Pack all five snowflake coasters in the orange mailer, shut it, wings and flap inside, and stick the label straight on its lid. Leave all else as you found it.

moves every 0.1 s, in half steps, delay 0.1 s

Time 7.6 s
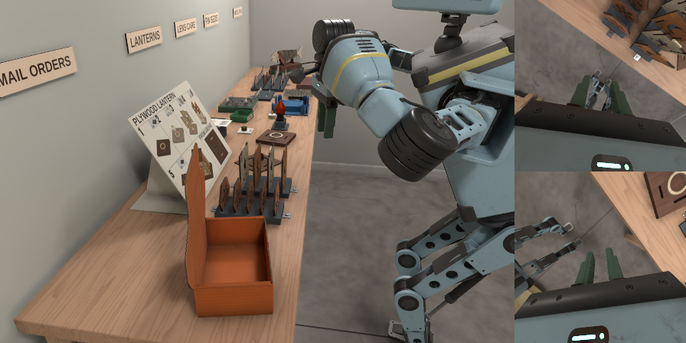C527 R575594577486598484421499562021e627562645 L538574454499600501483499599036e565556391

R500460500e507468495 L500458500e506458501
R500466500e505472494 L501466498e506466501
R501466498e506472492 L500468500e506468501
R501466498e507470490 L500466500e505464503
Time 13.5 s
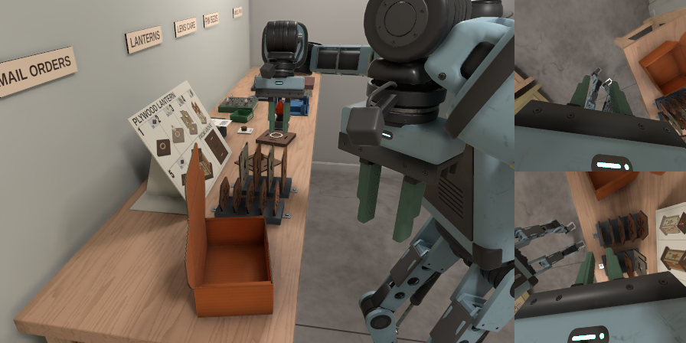C527 R509577459496598480402500518021e529548541 L533557333500600500439500579036e590537293

hold
hold
R500520500
R500544496
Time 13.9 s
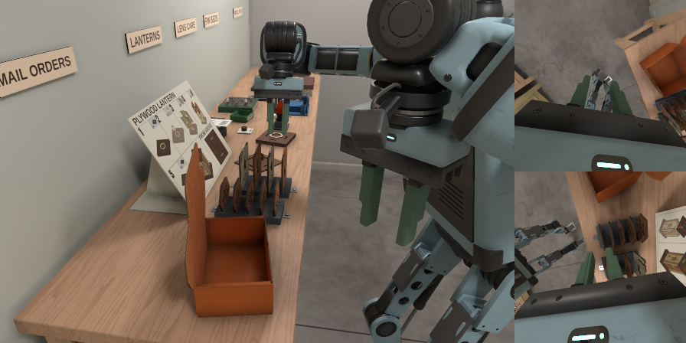C527 R509577458496598479402500518021e528548540 L534557332500600500439500579036e590537292

R500568496
R500582496
R500586496
R500578496500502500500
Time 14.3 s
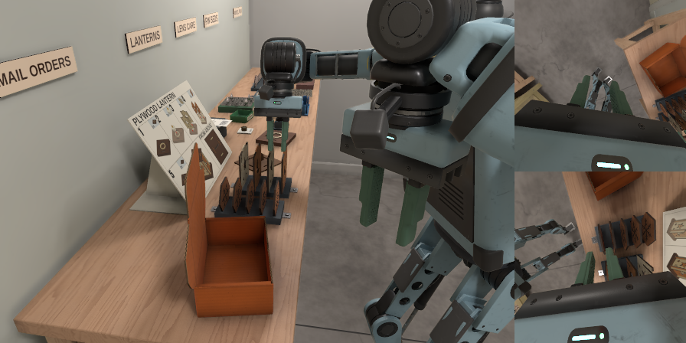C527 R509591458496598480402500518021e530555541 L533557332500600500439500579036e590537292

R500560498
R500540498
R500520500
hold
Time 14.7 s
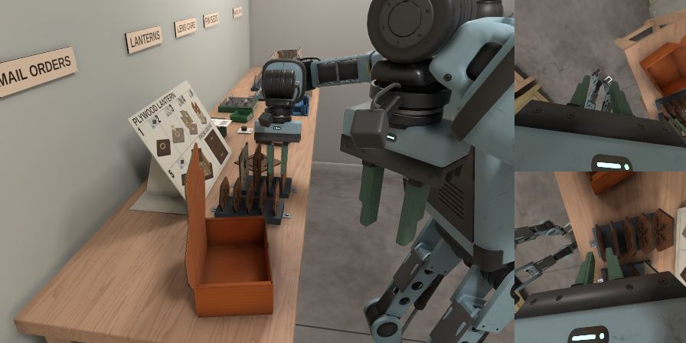C527 R509604457496598480402500518021e532561541 L534557332500600500439500579036e590536292

R500500500
hold
R500502500
R500514500
R500530498
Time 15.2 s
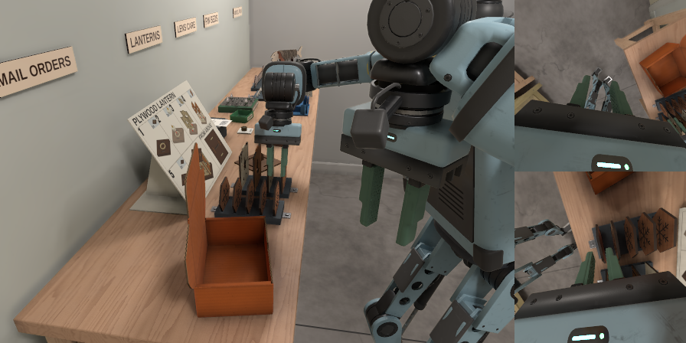C527 R509606457496598480402500518021e532562541 L534557332500600500439500579036e590536292

R502538498
R502540498500500500497
R500536500
R500530500498500500482
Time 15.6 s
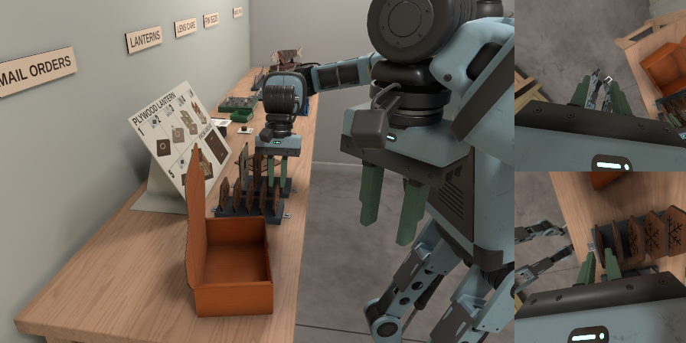C527 R509614457496598480402500518018e533565541 L534557332500600500439500579036e590537292

R500518500
R500506500500500500500
hold
hold
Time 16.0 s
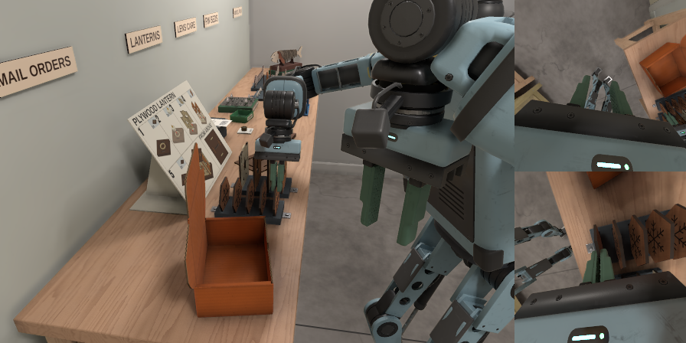C527 R509616457496598479402500518003e533567541 L534557332500600500439500579036e590536292

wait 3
R502502500
R502484502
R502458500500498500500e492474501
R499434490498492504500
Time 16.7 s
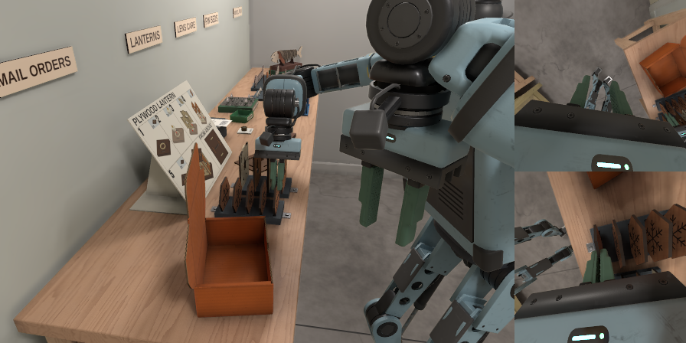C527 R509614457496598479402500518003e533566542 L533557332500600500439500579036e590537292

R498424478495482509500
R498428462490468515500
R494438450484456522500
R491450441483450524500
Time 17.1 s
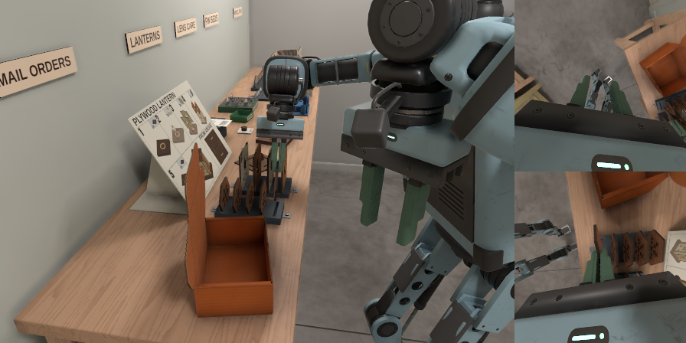C527 R508598451492596473400491500003e530560540 L534557332500600500439500579036e590536292

R487462437483450524500
R479476434483452524500
R472490429483452524500
R468502425483450524500
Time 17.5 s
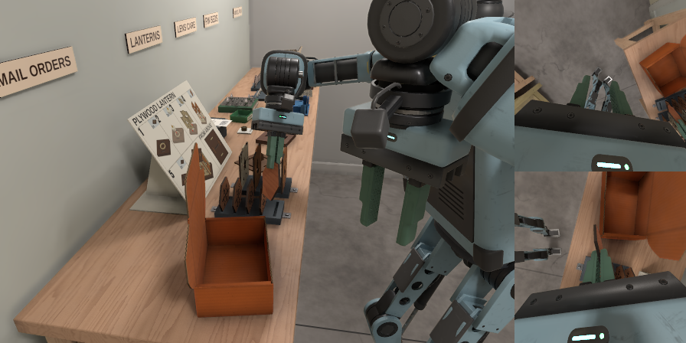C527 R505591437488590457410472466003e527559534 L534557332500600500439500579036e590536292

R463510424481450526500
R459518422481452526500
R459524420483452524500
R457526418483450524500
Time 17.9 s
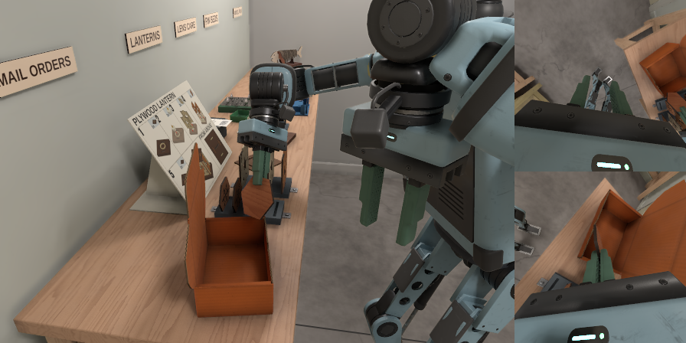C527 R496594420491581442435451442003e524564525 L534557332500600500439500579036e590536292

R457526420483452526500
R459526422483454524500
R464524430482458522500
R472520445486466518500
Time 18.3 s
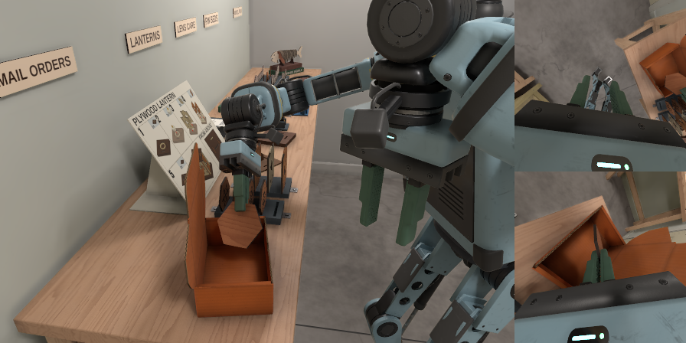C527 R487600403501573431469435431003e521570510 L534557332500600500439500579036e590536292

R480514462491478513500
R490506481497488506500
hold
hold
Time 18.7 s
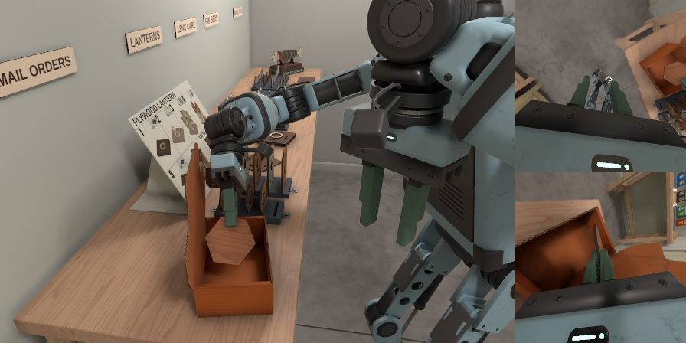C527 R484602396506569428485429431003e521572500 L534557332500600500439500579036e590536292

R500518498
R499538492500502500500
R498556486
R498562484500502502500
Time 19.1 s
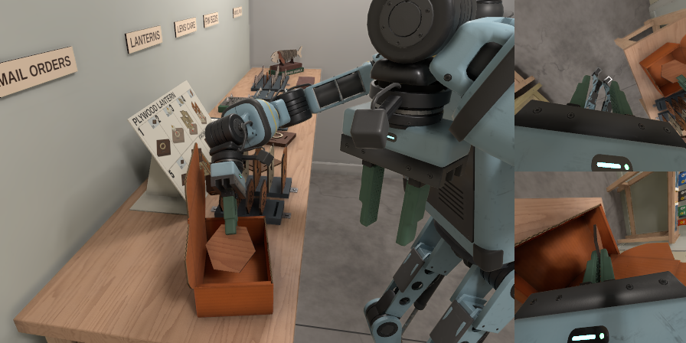C527 R484608395505569428484429431003e522574499 L534557332500600500439500579036e590536292

R501558488
R499548492500502500500
R500536496500502500500
R500528498500502500518
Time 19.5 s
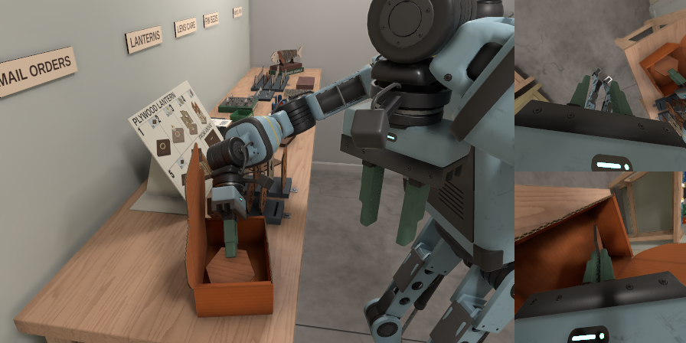C527 R484619392505569428484429431003e524579496 L534557332500600500439500579036e590536292

R500516500
hold
hold
R500500502500500500520
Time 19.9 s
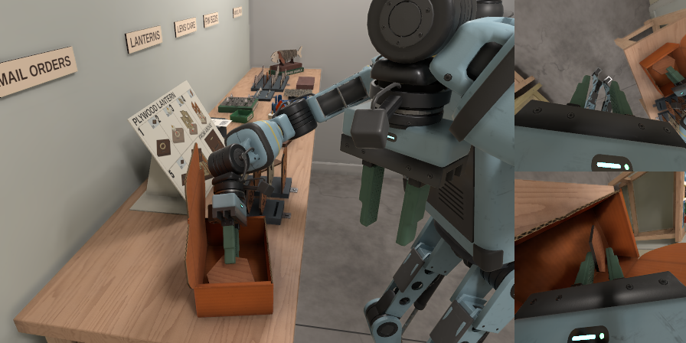C527 R484622392504569428484429431021e525581495 L534557332500600500439500579036e590536292

hold
R500498500
hold
R500498500500500500520
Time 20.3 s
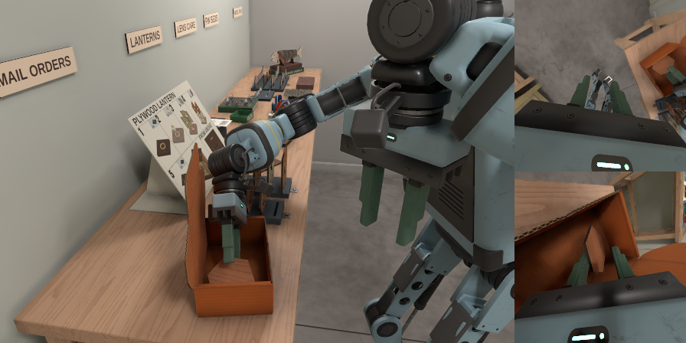C527 R484622392504569428484429431041e525581495 L534557332500600500439500579036e590536292

hold
hold
hold
R500500500500500500518
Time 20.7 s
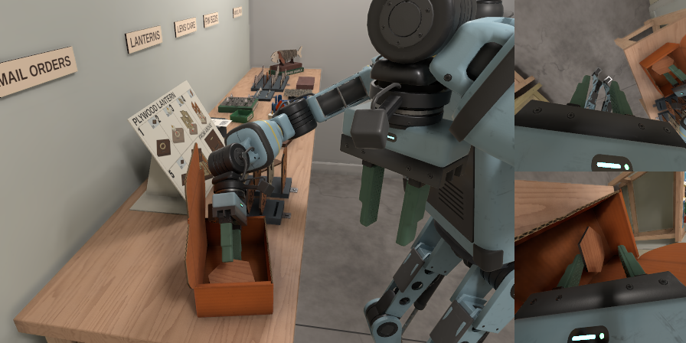C527 R484622393504569428484429431061e525581496 L534557332500600500439500579036e590536292

hold
hold
hold
R500500500500500500515
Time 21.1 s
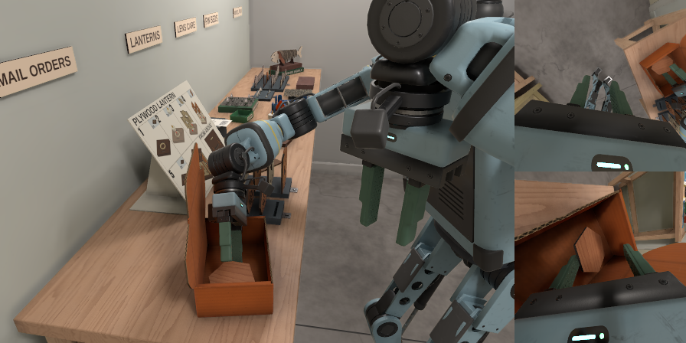C527 R484622393504569428484429431080e525581496 L534557332500600500439500579036e590536292

hold
R498500502
hold
R500500500
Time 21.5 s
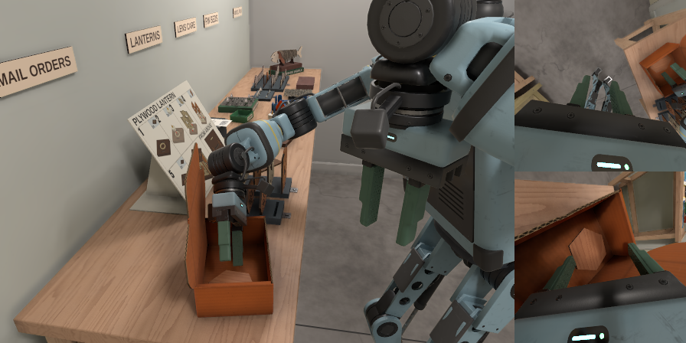C527 R484622393504569428484429431095e525581496 L534557332500600500439500579036e590536292

hold
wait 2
R500484516
R497464530500498500481
R498436532
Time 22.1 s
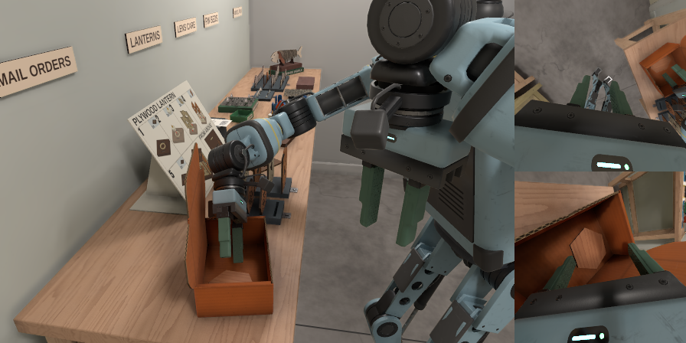C527 R484619395504569428484429431092e524580497 L534557332500600500439500579036e590537292

R501414528500502498471
R509406541505516493500
R517412561510530485488
R525438578516542478500e498450577
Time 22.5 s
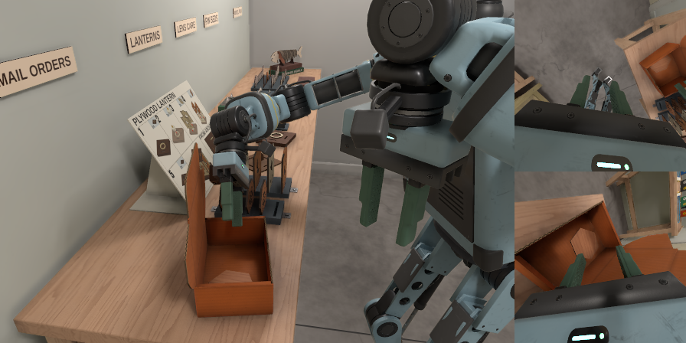C527 R484601403501571429476432431050e522573506 L533557332500600500439500579036e590536292

R528466585517548474493e507458578
R530480587519552472500
R532484589519554470494
R532482587519554472500
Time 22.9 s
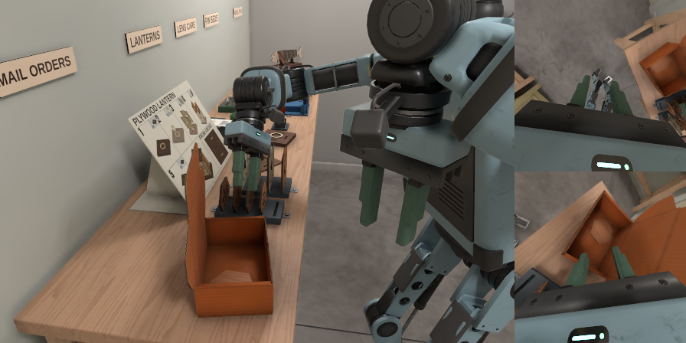C527 R491593421491580440440448440037e523564523 L534557332500600500439500579036e590536292

R530488587519554472494
R527498583519554472500
R523510580519554472496
R518524572519554472500
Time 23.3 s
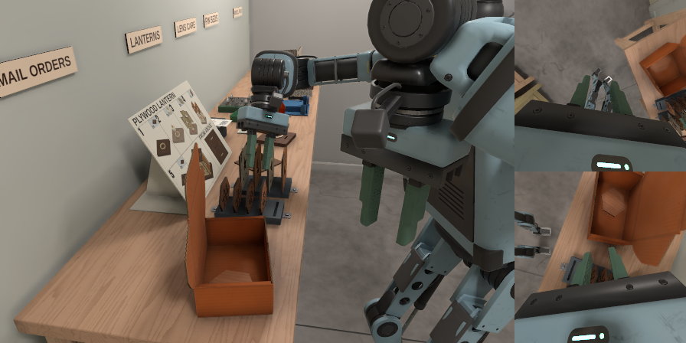C527 R497591440487589456411469465026e527558535 L534557332500600500439500579036e590536292

R513536565519554472497
R508550557519552472500
R504556552517548474500
R502550540514538480500
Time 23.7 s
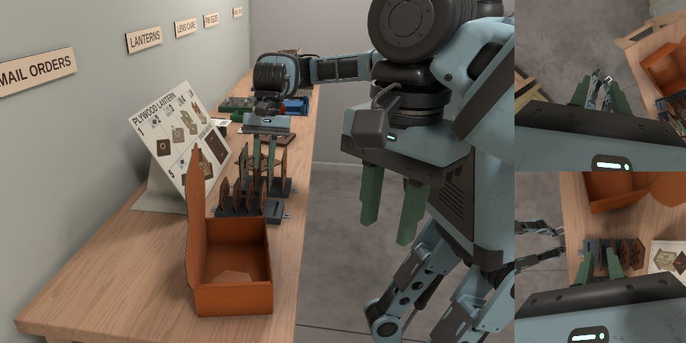C527 R500600454492596473400492501023e530558540 L534557332500600500439500579036e590536292

R503534524509526487500
R501516512505514493500
R500504504502504498500
R500500500
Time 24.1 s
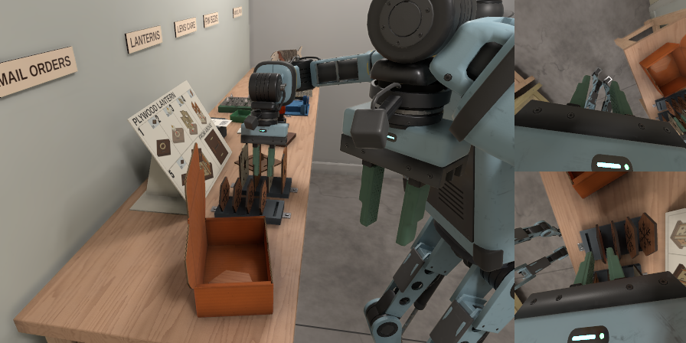C527 R500606459496598480402500518023e531560541 L534557332500600500439500579036e590536292

hold
R500502500500500500497
R500514500
R500530498500500500497
R500538498
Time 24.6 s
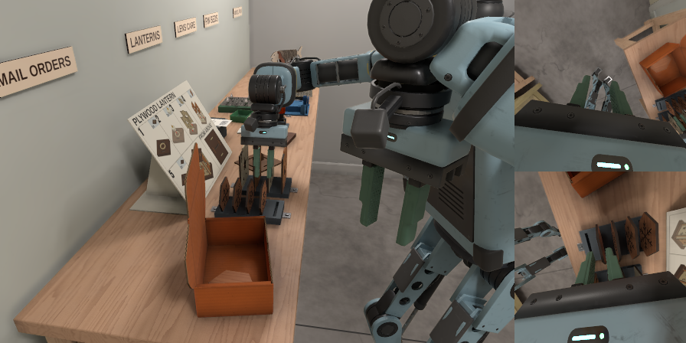C527 R500608459496598479402500518019e531560541 L534557332500600500439500579036e590536292

R500538500
R502534500
R500528500500500500480
R500516500
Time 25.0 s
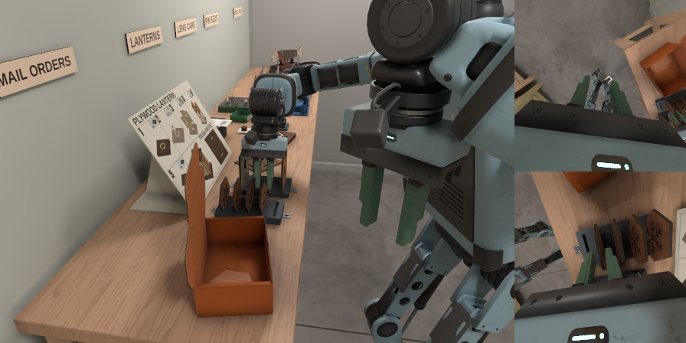C527 R500616459496598480402500518012e532564541 L534557332500600500439500579036e590536292

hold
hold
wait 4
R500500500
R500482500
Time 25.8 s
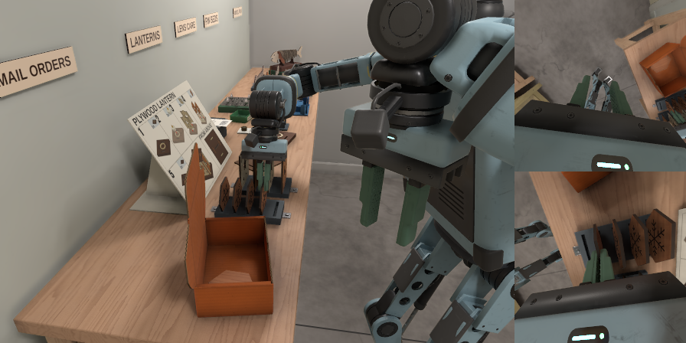C527 R500617459496598480402499518003e532565541 L534557332500600500439500579036e590536292

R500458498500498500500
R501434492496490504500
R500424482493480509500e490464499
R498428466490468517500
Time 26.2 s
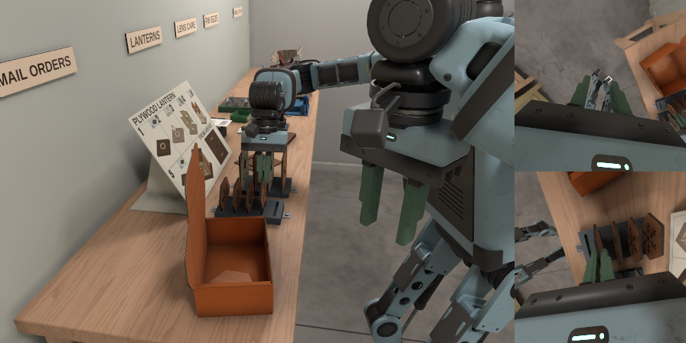C527 R500608458495598478401498515004e531562541 L534557332500600500439500579036e590536292

R497440454486456522500
R494454446483452524500
R489464441483452524500
R485478435483452524500
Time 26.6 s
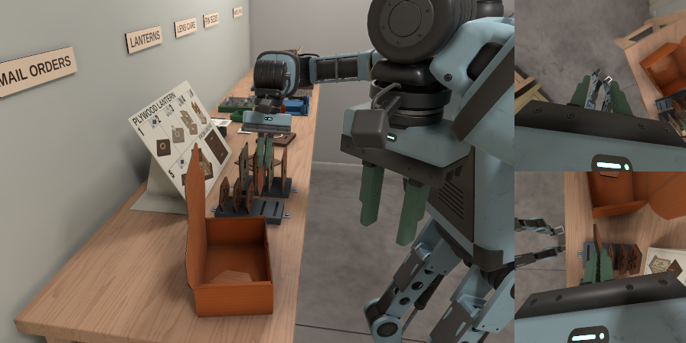C527 R499595449489594467402484486003e529557539 L534557332500600500439500579036e590536292

R480490430483450524500
R477502424483450524500
R477510420483450524500
R475516418481452524500
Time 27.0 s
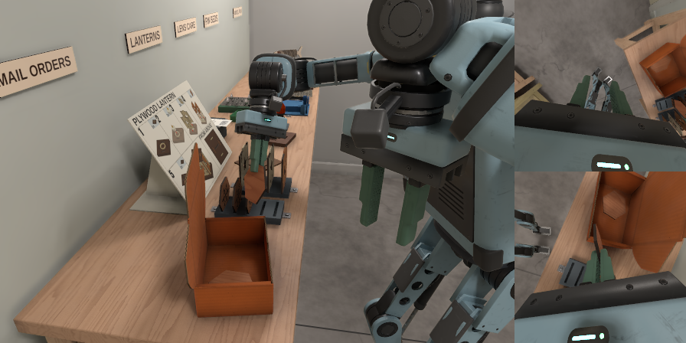C527 R495592433488587451418464455003e526560531 L534557332500600500439500579036e590536292

R473520417481452526500
R473524417483452526500
R473524417483452526500
R475524418483454524500
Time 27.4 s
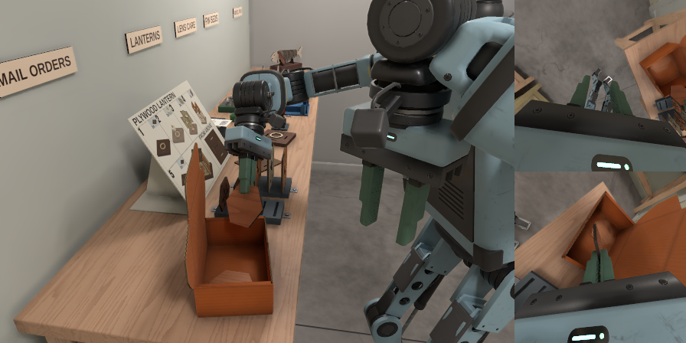C527 R490596415494578437448444436003e523566519 L534557332500600500439500579036e590536292

R478522426484458522500
R482518444488466517500
R488512461491476511500
R494504481495488507500
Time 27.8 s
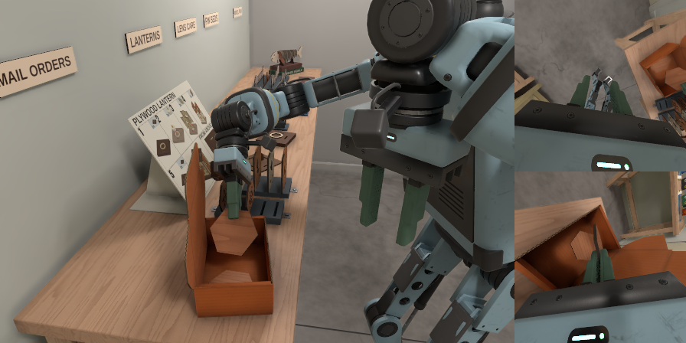C527 R485601400504570429479431431003e521571505 L534557332500600500439500579036e590536292

hold
hold
hold
R500518496
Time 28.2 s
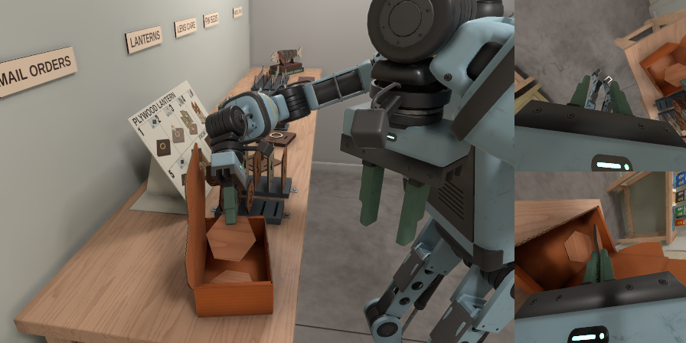C527 R484602397505569428485429431003e521572502 L534557332500600500439500579036e590536292

R499538490
R500554486502502500500
R498558484
R499554488500502500500
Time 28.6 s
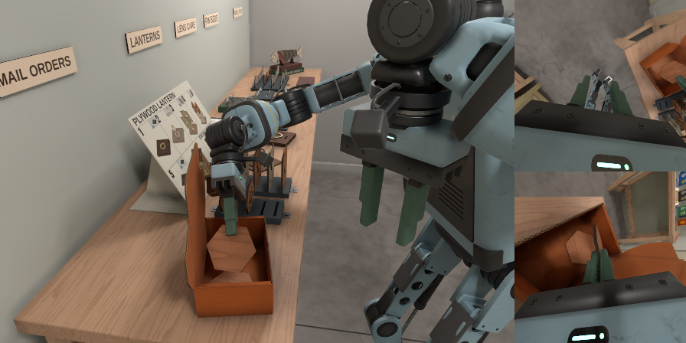C527 R484609396505569428484429431003e522575500 L534557332500600500439500579036e590536292

R499546492
R500534496
R500526500500500500518
R500514500
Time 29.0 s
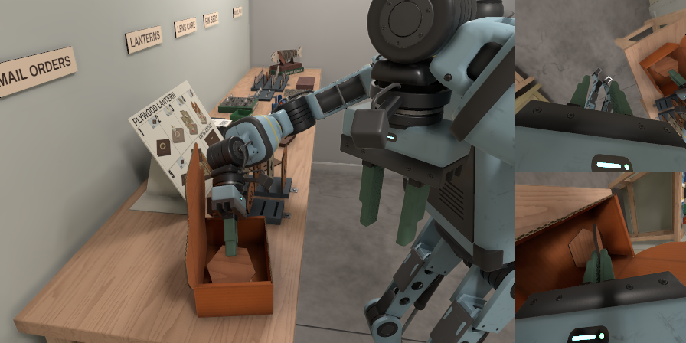C527 R484619394505569428484430431003e524579497 L534557332500600500439500579036e590536292

hold
hold
R500500500500500500520
hold
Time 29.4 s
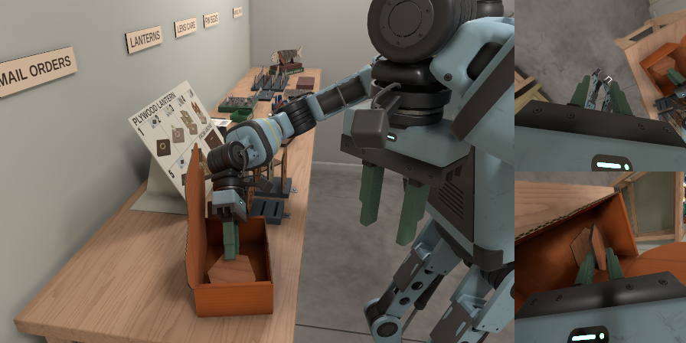C527 R484621394505569428484430431021e524580497 L534557332500600500439500579036e590536292

hold
hold
R500500500500500500520
hold
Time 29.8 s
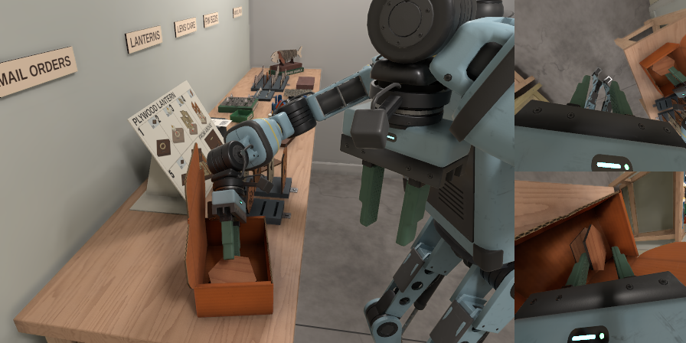C527 R484621394505569428484429431041e524580497 L534557332500600500439500579036e590536292

R500498502
hold
R500500500500500500518
hold
